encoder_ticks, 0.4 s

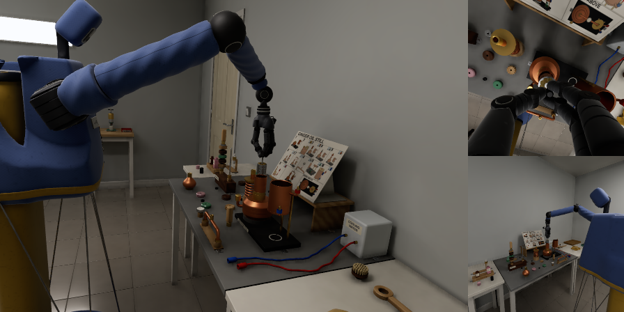R joints 120 18 -121 88 -71 26 -134, 859 -81 346, 4 -4 -100, 35 -93 5, 0, tips 0 -11 176, 15 11 178, -15 5 177. Torso joints 723. Base. Camera 252 -1334 656, 34 91 -23, 94 -34 7
3414,2251,670,3047,1236,2344,524,0,0,-11,176,15,11,178,-15,5,177,723,0,0,2048

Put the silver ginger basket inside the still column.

3394,2252,665,3057,1250,2315,531,0,0,-7,175,15,7,177,-15,4,177,723,0,0,2048
